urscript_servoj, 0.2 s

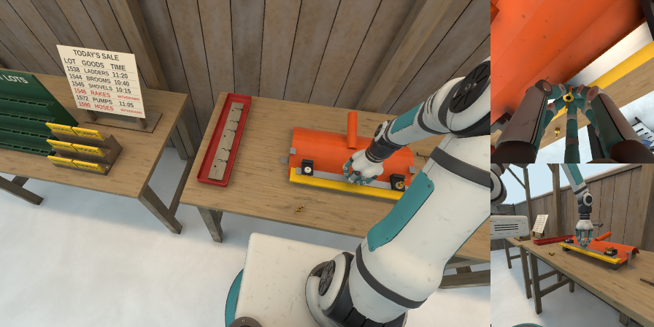R joints 17 26 122 0 32 167, 480 -125 95, 0 0 -100, -100 6 0, 10, tips 0 -21 147, 12 -4 147, 5 7 146, -7 8 147, -17 -5 147. Torso joints 751. Base. Camera 9 200 833, 52 10 -85, 20 -98 0
servoj([0.2935, 0.4532, 2.1266, 0.0054, 0.5626, 2.9082])
rq_move(238)
set_thumb([0.000, -0.021, 0.147])
set_index([0.012, -0.004, 0.147])
set_middle([0.005, 0.007, 0.146])
set_ring([-0.007, 0.008, 0.147])
set_little([-0.017, -0.005, 0.147])
set_torso([0.751])
set_base([0.000, 0.000, 0.0000])

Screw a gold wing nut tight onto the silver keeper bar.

servoj([0.2928, 0.4560, 2.1262, 0.0035, 0.5609, 2.9111])
set_index([0.012, -0.004, 0.146])
set_middle([0.005, 0.007, 0.145])
set_ring([-0.006, 0.008, 0.146])
set_little([-0.018, -0.005, 0.147])
set_base([0.000, 0.000, -0.0004])
